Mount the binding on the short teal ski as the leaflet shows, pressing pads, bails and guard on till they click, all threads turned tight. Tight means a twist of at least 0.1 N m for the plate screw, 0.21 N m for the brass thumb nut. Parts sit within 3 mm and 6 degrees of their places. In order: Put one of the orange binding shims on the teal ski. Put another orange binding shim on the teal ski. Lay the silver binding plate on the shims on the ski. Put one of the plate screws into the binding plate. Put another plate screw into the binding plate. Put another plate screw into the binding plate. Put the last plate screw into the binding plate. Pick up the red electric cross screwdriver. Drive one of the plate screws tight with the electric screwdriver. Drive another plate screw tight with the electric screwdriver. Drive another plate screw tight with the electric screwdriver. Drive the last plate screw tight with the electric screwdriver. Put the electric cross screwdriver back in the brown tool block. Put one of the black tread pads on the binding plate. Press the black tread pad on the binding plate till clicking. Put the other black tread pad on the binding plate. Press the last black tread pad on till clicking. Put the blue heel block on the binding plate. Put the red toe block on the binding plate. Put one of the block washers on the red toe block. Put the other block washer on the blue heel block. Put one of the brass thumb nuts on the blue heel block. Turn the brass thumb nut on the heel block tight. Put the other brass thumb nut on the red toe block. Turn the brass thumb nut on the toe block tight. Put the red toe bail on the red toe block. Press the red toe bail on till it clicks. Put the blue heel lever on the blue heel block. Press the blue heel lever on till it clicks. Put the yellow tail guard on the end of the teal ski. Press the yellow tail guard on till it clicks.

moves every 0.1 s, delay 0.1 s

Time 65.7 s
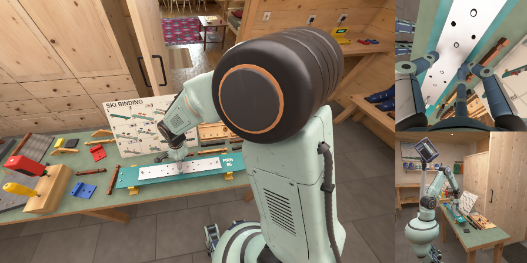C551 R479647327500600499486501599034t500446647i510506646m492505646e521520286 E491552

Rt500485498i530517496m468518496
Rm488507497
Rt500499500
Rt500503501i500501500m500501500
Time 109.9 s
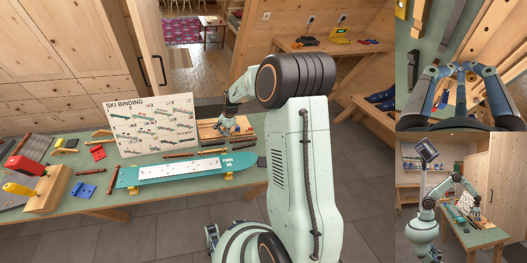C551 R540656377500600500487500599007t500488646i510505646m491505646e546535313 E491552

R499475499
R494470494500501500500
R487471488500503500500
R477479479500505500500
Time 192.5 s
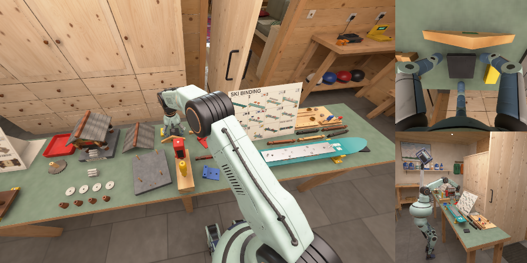C551 R465662383500600500406500533080t500452647i541524647m458524647e508561317 E491552

hold
Rt500505500i496497500m504497500
Rt500505500i496498500m505498500
Rt500505500i496498500m505498500
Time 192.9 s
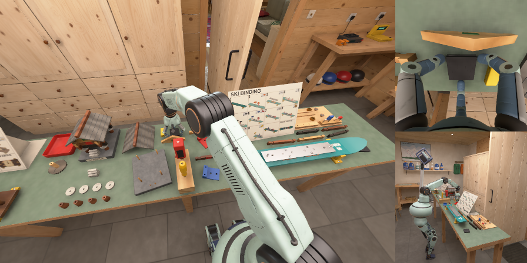C551 R465662383500600500406500533070t500457647i537521647m462521647e508562318 E491552

Rt500505500i496498500m505498500
Rt500501500i499500500m505497500
Rm505497500
Rt500504499i496497499m504497499
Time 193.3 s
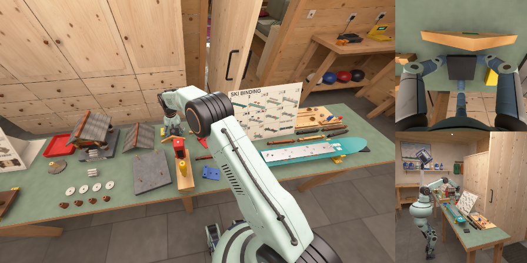C551 R465662383500600500406499533064t500460647i535521647m467519647e508562318 E491552

Rt500509498i490493498m508495497
Rt500513497i484490496m512493496
Rt500513497m512493496
hold
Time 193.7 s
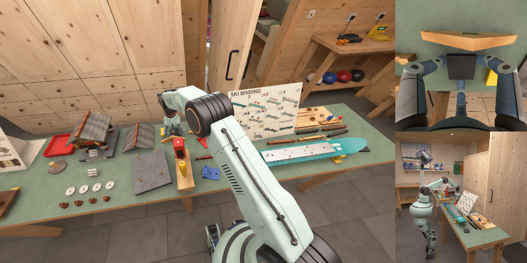C551 R465662383500600500406500533059t500462647i534520647m470518646e508562318 E491552

Ri486490496
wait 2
R500498500i487489496
R500494501
R500484501
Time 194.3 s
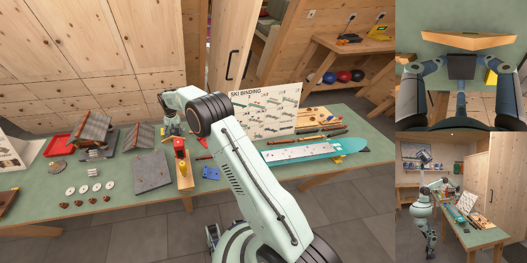C551 R465662383500600500406500533059t500463647i534520647m470518646e508562318 E491552

R501475500
R503468498
R508464497
R520469493i487488496m511494497
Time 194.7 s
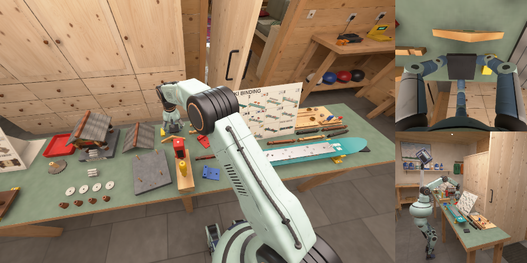C551 R466650383499600500406499533059t500463647i534520647m470518646e510556316 E491552

R532477489500500500500
R541485486
R547490484
R549493482
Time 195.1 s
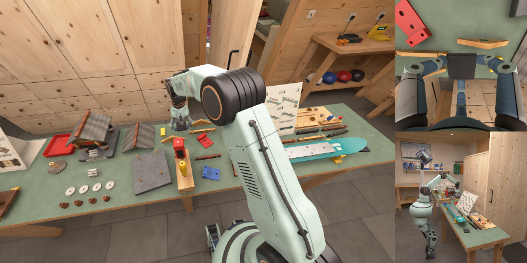C551 R480642378499600501406499533059t500462647i534520647m470518646e518542311 E491552

R549493482
R549494483499500499500
R549494483
R549494483
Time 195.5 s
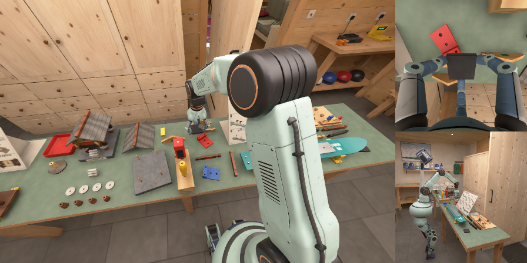C551 R502639371499600501406499533059t500462647i534520647m470518646e529530304 E491552

R550494482
R549494482
R549494483
R549495483499501499500
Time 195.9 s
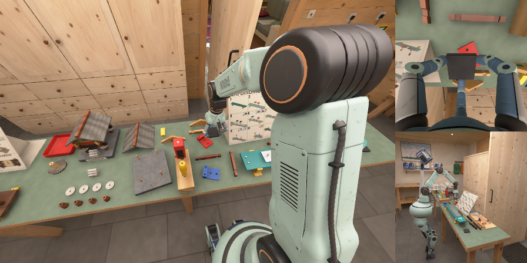C551 R523636363499600501406499533059t500462647i534520647m470518646e539521297 E491552

R549496483i487488495m509494497
R549498483
R549499483
R550500483
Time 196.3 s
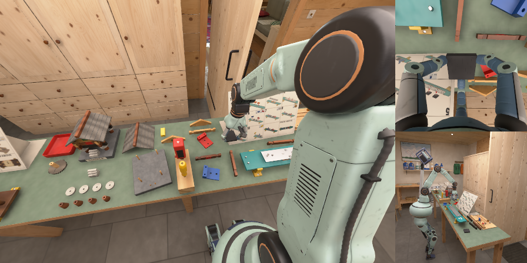C551 R544635356499600500406499534059t500462647i534519646m470518646e548516290 E491552

R550501485
R551501488
R551501491
R551502494m508495498
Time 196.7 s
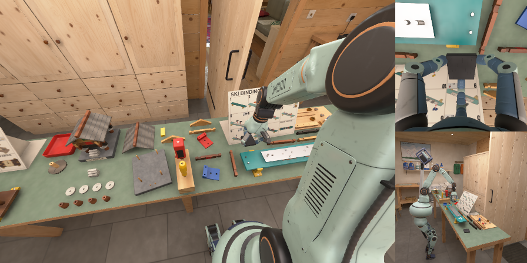C551 R566635350499600500406499534059t500462647i534519646m470518646e555514286 E491552

R552502496
R552501497499500498500
R552501497
R551502497500501499500
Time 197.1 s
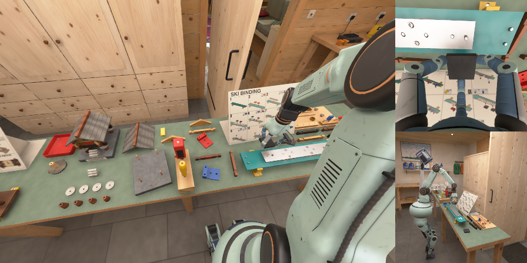C551 R589636348500600499406500534059t500462647i534519646m470518646e563515288 E491552

R552501497
R552501497
R552501497
R552502497
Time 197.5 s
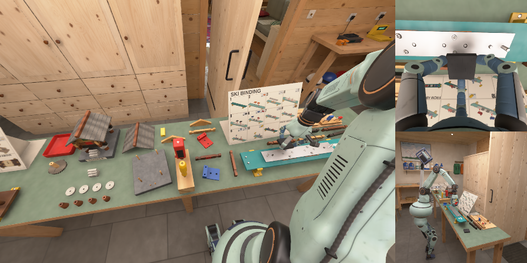C551 R612637346500600500406500535059t500462647i534519646m470518646e572519290 E491552

R552502497499500499500
R550502497
R545503497
R535503498t501512497m507495498
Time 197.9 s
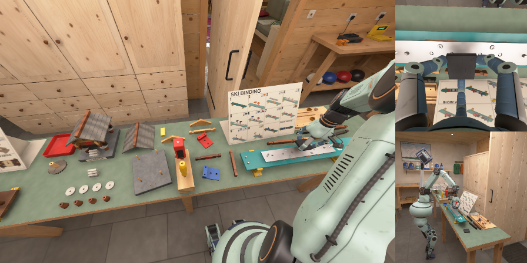C551 R634638345500600499406501535059t500462647i534519646m470518646e584524293 E491552

R525502499
R514501499
R507501499
R503500500
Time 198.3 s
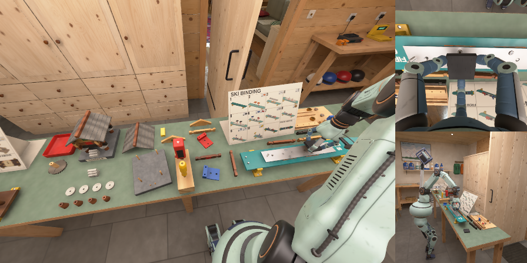C551 R643639344501600499406501535059t500462647i534519646m470518646e590528294 E491552

R502500500
hold
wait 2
R500501500
R500503500500501500500
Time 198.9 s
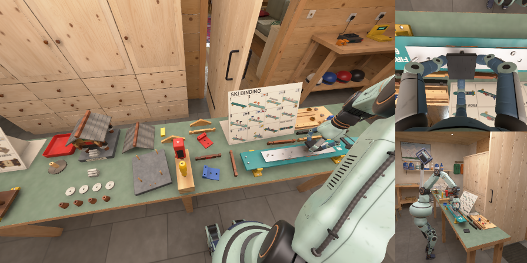C551 R644639344501600499406501535059t500462647i534519646m470518646e591529294 E491552

R500508499
R500512498500501500500
R500511498500501500500
R500508499
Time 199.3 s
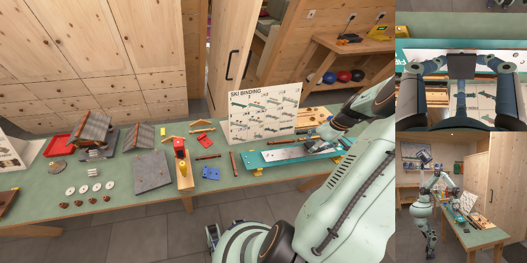C551 R644642344501600499407501536059t500462647i534519646m470518646e592530295 E491552

R500504500500501500500
R500501500
hold
hold
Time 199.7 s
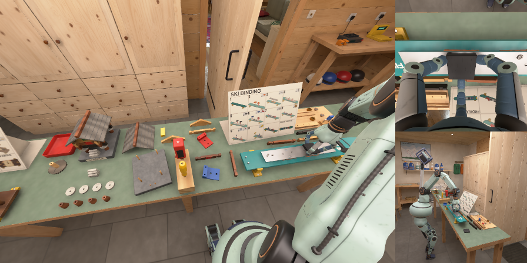C551 R644644344501600499407501537059t500462647i534519646m470518646e592531295 E491552

R500501500t501512497i488487496m506495499
R499502500
R499502500
R499503500501500499500
R500504500
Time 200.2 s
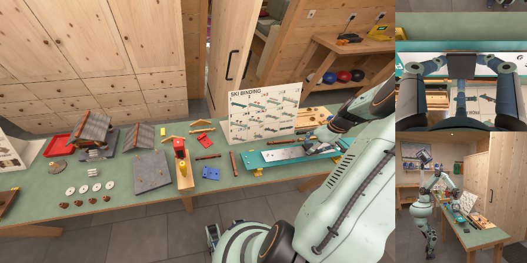C551 R644645344501600499407501537059t500462647i534519646m470518647e592531296 E491552

R500504500500500500500
R500503500
R500500500
hold
hold
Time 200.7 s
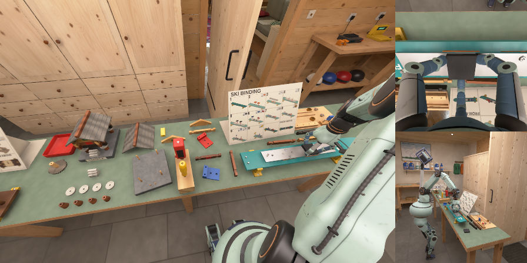C551 R644646344501600499407502537059t500462647i534519646m470517647e592531296 E491552

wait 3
Rt501511497i487489496
Rt500505499i494494499m503498499
R500500500t500499500i501500500m499500500
Rt500498500i502501500m498501500
Rt500496500i504502500m496502500
Rt500494500i506503500m491505500
Ri505503500m493504500
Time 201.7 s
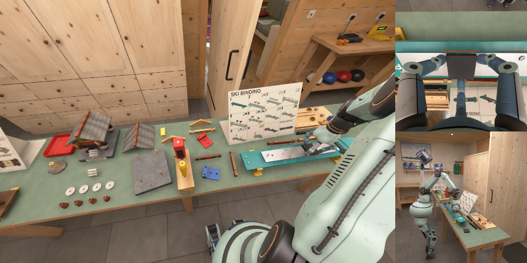C551 R644646344501600499407502537064t500459647i537521647m468519647e592531296 E491552

Rt500498500i501501500
hold
R500499500
R500495500
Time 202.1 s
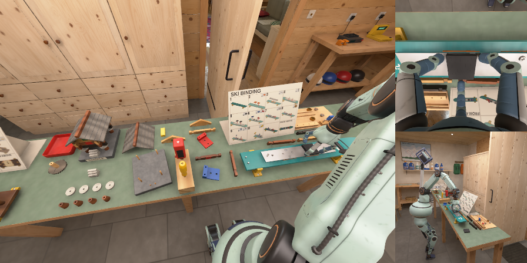C551 R644646344501600499407502537075t500455647i540523647m461522647e592531296 E491552

R500490498i499500500
R501489492
R502491484
R503495478500500501500
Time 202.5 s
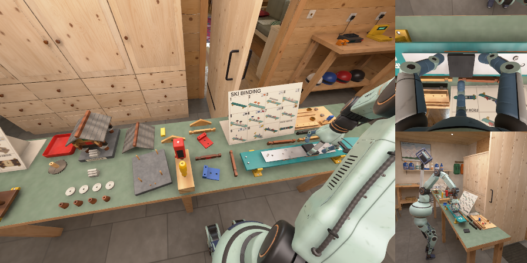C551 R644642341501600499407502537074t500455647i539523647m461522647e591529294 E491552

R503499477
R502505484500500501500
R501508492
R501510497
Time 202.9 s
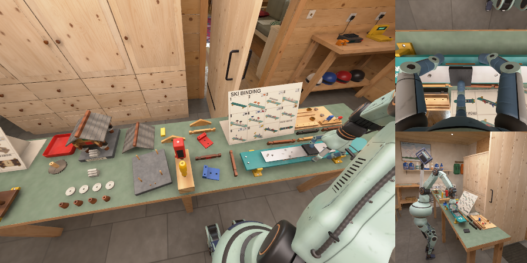C551 R645642333500600500407500537074t500455647i539523647m461522647e591526290 E491552

R500510499
R500513499
R500516499
R500516499
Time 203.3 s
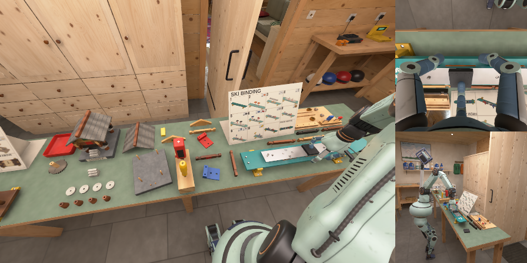C551 R646644334501600502407500537074t500455647i539523647m461523644e593526290 E491552

R499516499m500498504
R499516499
Rm499498505
Rm498498506
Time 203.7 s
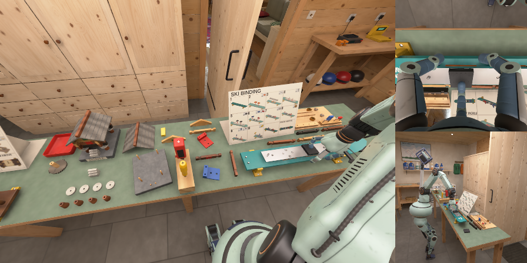C551 R646644334501600505407499537074t500455647i539523647m462523643e593526290 E491552

hold
Rm497498507
R499515498
R499514498m496498506
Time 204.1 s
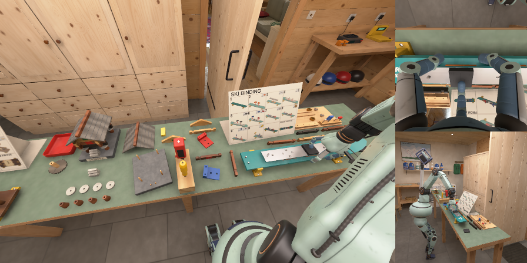C551 R646644334500600505407498537073t500455647i539523647m463523645e593526290 E491552

R499509498
R500504499m496498505
R500496500
R500489500
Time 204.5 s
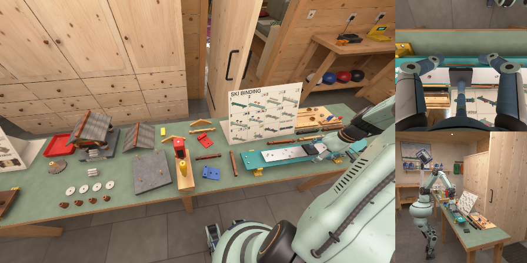C551 R646643333500600503407499537074t500455647i539523647m461523649e592526289 E491552

R502485502m499499500
R504486503499499500500t500497500i503501500m499503497
R511489505499496500500t500496500i503502500m499503496
R519490509499494500500
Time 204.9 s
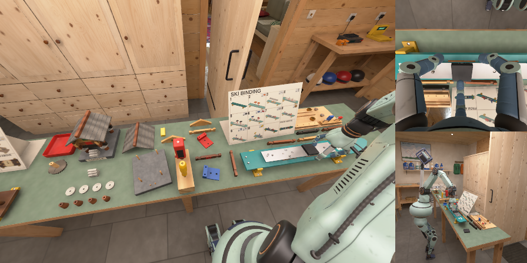C551 R647637334500600501407500536077t500454647i540523647m459522649e591525288 E491552

R521490511499493500500
R520491510500494500500
R513494506500496500500
R507497503
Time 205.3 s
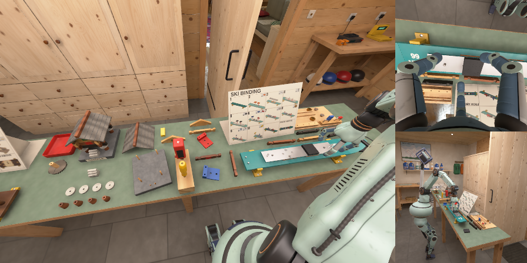C551 R655633338500600500404500527081t500451647i542524647m458524647e595528290 E491552

R502500501500499500500
hold
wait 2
B500499500
B500496500
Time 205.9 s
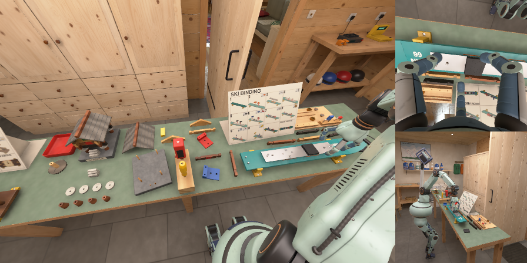C551 R656633338500600500403500526081t500451647i542524647m458524647e596529290 E491552

B500491500
B500485500
B500481500
B500477500
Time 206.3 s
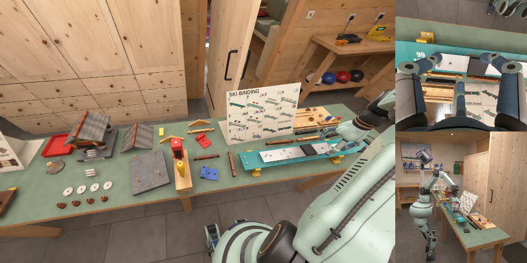C551 R656632338500600500403500526081t500451647i542524647m458524647e596529291 E491552

B500473500
B501470501
R501500500 B501467501
B500465500
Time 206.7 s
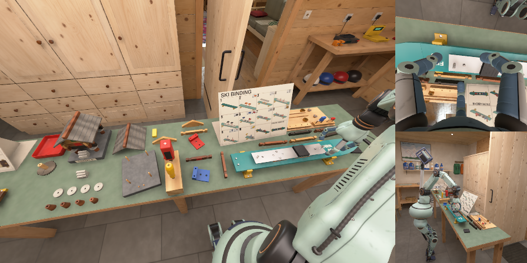C551 R656632338500600500403500526081t500451647i542524647m458524647e596529291 E491552

B500463500
B500463500
B501463500
B501464500
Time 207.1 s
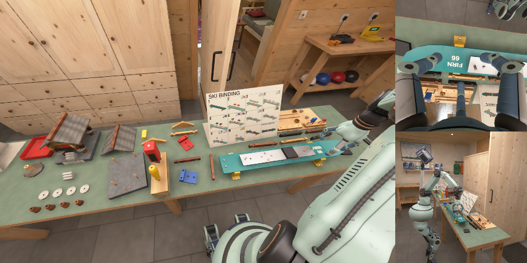C551 R656632338500600500403500526081t500451647i542524647m458524647e596529291 E491552

B500465501
B500466501
B500468500
B500471500
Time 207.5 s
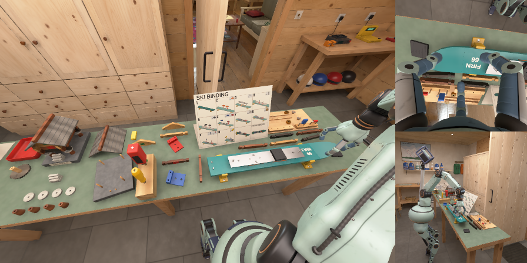C551 R656633338500600500403500526081t500451647i542524647m458524647e596529290 E491552

B500475500
B501480500
B500484500
B500488500
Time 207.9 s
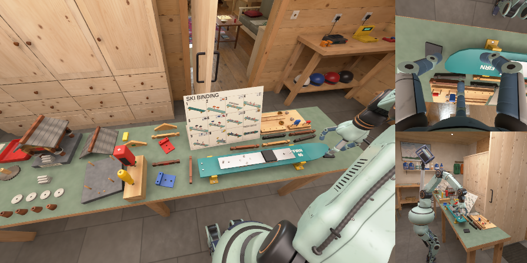C551 R656633338500600500403500526081t500451647i542524647m458524647e595529291 E491552

B500493500
hold
hold
hold
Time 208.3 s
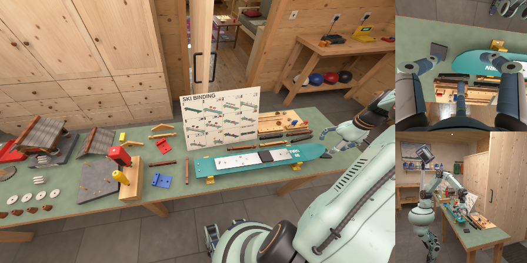C551 R656633338500600500403500526081t500451647i542524647m458524647e595529290 E491552

hold
hold
R502500501500499500500
R506501503500498500500
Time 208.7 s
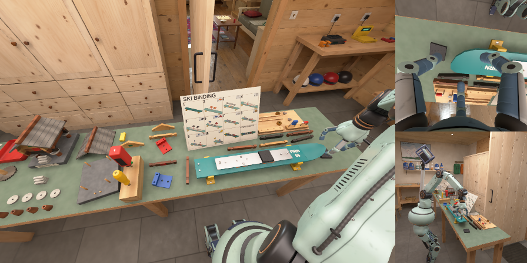C551 R656633338500600500403500526081t500451647i542524647m458524647e596529290 E491552

R516504508500495500500
R527507514500491500500
R535514518500488500500
R537521519501487500500
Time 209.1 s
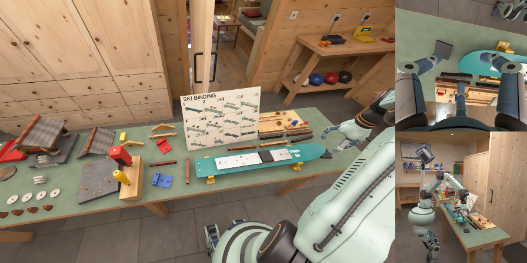C551 R663634342500600499402500518081t500451647i542524647m458524647e601534293 E491552

R529528514501490499500
R519532509501493499500
R508529504
R503522501
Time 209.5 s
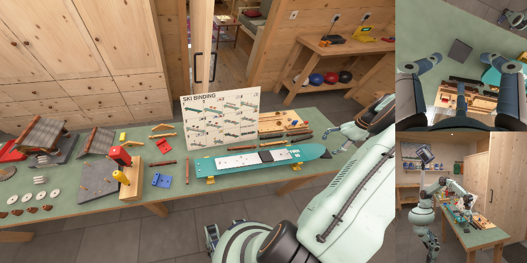C551 R675645348500600500400500503081t500451647i542524647m458524647e611550298 E491552

R500514500
R500508500
R500504500
hold
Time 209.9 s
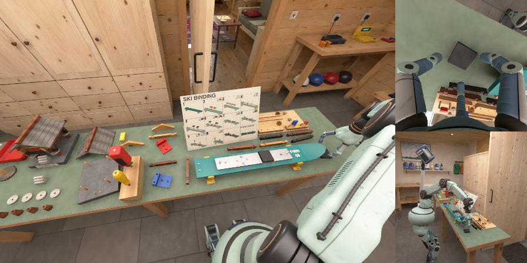C551 R676652348500600500400500502081t500451647i542524647m458524647e613553299 E491552

hold
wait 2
R499502500
R498505499
R498511498
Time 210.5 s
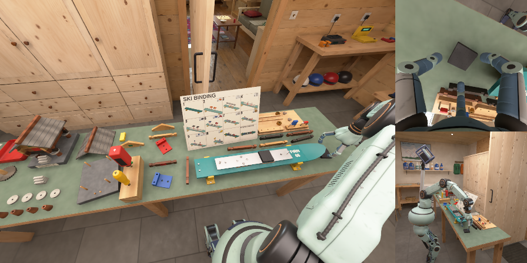C551 R675653348500600500400500502081t500451647i542524647m458524647e613553299 E491552

R498516498499500500500
R499519498
R499518499
R500512500
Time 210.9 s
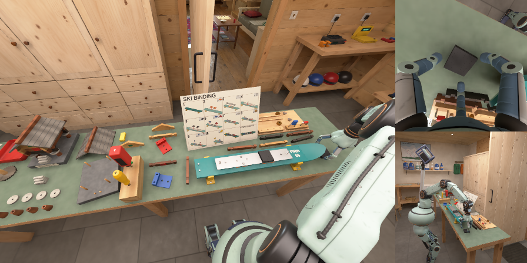C551 R675659347500600499400500502081t500451647i542524647m458524647e614556300 E491552

R500507500
hold
hold
Rt500505500i496497500m505498500
hold
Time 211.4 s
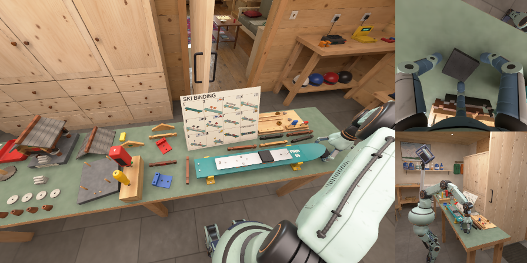C551 R675663347500600500400500502081t500451647i542524647m458524647e614558301 E491552

Rt500505500i496497500
Rt500505500i496498500m504498500
Rt500505500i495498500m504497500
Rt500505500i495498500m504497500
